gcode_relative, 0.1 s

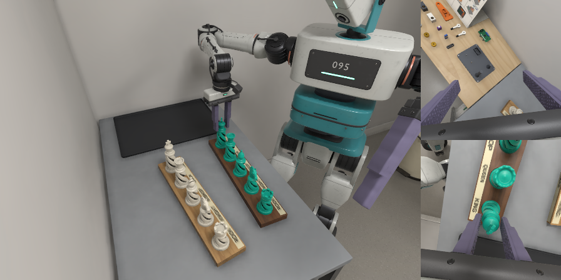R 288 -346 921, 0 0 -100, 88 -47 0, 39. L 701 186 1220, 55 -14 -82, 38 -83 40, 128. Camera 1008 80 1506, -65 -44 -62, -55 84 -1

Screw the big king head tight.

T1 G91 G1 X0.0 Y0.2 Z-0.4 A-0.2 B-0.1 C12.8 S38.9
